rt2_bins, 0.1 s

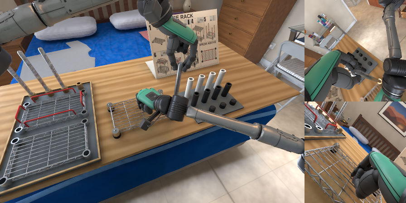R 524 99 233, 28 28 -92, 64 66 40, 0, tips 21 44 80, 17 50 125, 6 44 74, -10 40 66, -22 38 60. L 518 -33 444, 0 0 -100, -18 98 0, 7, tips 16 -36 124, 24 -61 125, 6 -55 124, -10 -41 56, -22 -42 51. Base. Head 6 39. Camera 141 8 685, 68 8 -73, 10 -100 -1

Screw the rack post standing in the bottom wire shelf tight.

0 128 128 128 128 128 128 255 128 128 128 128 128 128 128 128 128 128 128 128 128 128 128 128 128 128 127 128 88 255 128 128 128 127 129 127 128 128 128 128 127 127 128 128 128 128 128 128 128 128
